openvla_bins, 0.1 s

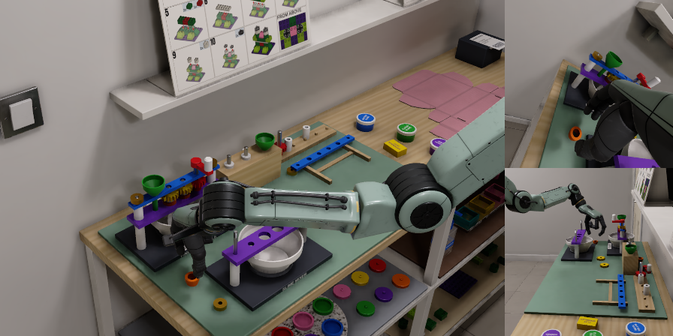R -123 182 1341, -3 80 60, -40 -56 73, 52, tips 19 21 149, 31 92 150, 8 92 150, -13 49 80. Base. Camera 1000, 3 -82 -57

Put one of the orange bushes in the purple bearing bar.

128 128 128 128 128 128 116 128 128 128 128 128 128 128 128 128 128 128 128 128 128 128
